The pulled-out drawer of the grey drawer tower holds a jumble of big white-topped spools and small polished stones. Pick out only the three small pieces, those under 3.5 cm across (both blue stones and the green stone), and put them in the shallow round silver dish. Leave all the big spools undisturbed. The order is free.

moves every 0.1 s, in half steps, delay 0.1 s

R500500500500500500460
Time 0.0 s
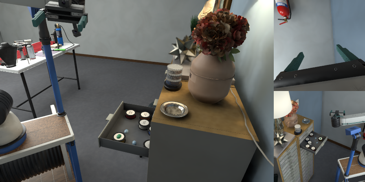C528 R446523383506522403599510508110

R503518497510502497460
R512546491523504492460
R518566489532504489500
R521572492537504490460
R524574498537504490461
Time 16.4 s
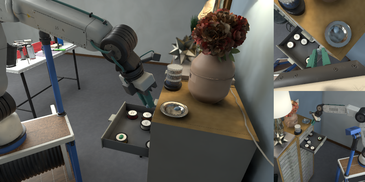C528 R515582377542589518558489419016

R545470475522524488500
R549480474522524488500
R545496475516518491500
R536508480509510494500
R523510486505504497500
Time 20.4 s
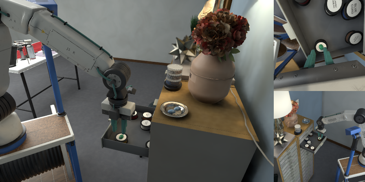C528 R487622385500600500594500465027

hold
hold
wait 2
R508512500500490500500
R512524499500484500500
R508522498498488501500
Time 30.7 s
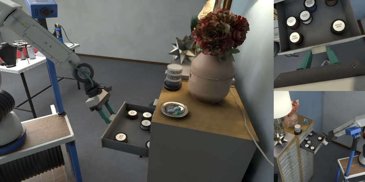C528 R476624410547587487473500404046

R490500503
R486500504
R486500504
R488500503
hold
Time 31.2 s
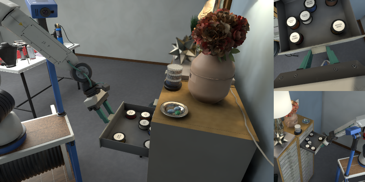C528 R474624411547587487473500404046

hold
hold
R498500501500500500524
hold
hold
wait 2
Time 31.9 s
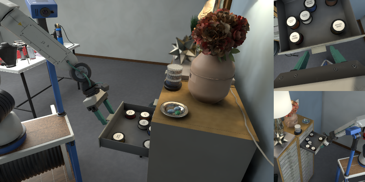C528 R473624411547587487473500404070

hold
R497488503
R491464505
R485438504
R481418505
R481406505
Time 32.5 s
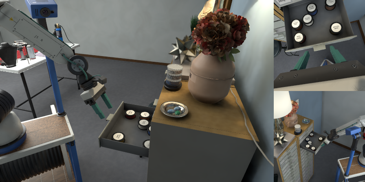C528 R470612412547587487473500404070

R481404505
R483412505
R486422504
R490444503
R496476501
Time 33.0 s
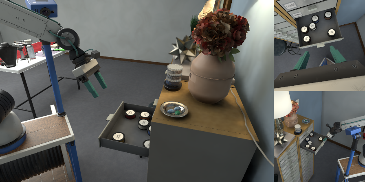C528 R466590413547587487473500404070

hold
hold
hold
hold
hold
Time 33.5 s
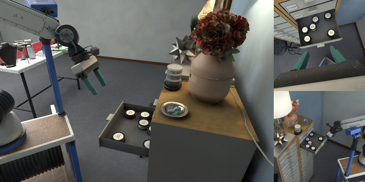C528 R466590413547587487473500404070

hold
hold
hold
hold
hold
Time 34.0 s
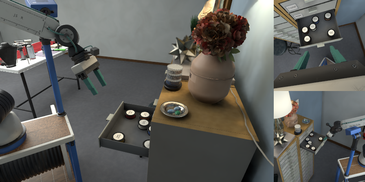C528 R466590413547587487473500404070

done
